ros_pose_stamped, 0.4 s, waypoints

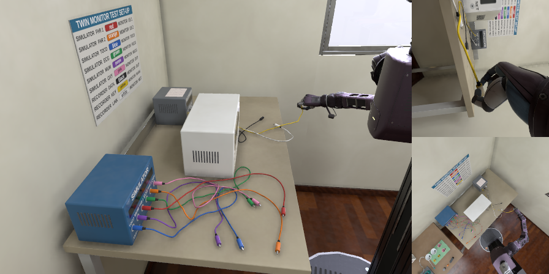R 326 -605 41, 57 -53 -64, 82 39 41, 2, tips 16 28 90, 15 48 92, 6 38 53, -9 37 46, -18 35 42. Base. Camera 316 854 666, 31 -81 -49, -94 -33 -4
pose: {position: {x: 0.3260, y: -0.6052, z: 0.0413}, orientation: {x: 0.549, y: 0.719, z: -0.041, w: 0.425}}
gripper: {position: 0.0019}
thumb: {thumb_x: 0.0160, thumb_y: 0.0284, thumb_z: 0.0901}
index: {index_x: 0.0154, index_y: 0.0480, index_z: 0.0917}
middle: {middle_x: 0.0056, middle_y: 0.0379, middle_z: 0.0527}
ring: {ring_x: -0.0088, ring_y: 0.0367, ring_z: 0.0463}
little: {little_x: -0.0184, little_y: 0.0352, little_z: 0.0424}
base: {forward: 0.0000, left: 0.0000, turn_left: 0.000}

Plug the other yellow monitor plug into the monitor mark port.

pose: {position: {x: 0.3199, y: -0.6138, z: 0.0408}, orientation: {x: 0.560, y: 0.710, z: -0.050, w: 0.424}}
gripper: {position: 0.0001}
thumb: {thumb_x: 0.0159, thumb_y: 0.0364, thumb_z: 0.0861}
index: {index_x: 0.0175, index_y: 0.0390, index_z: 0.0867}
middle: {middle_x: 0.0056, middle_y: 0.0380, middle_z: 0.0521}
ring: {ring_x: -0.0091, ring_y: 0.0361, ring_z: 0.0467}
little: {little_x: -0.0181, little_y: 0.0352, little_z: 0.0425}
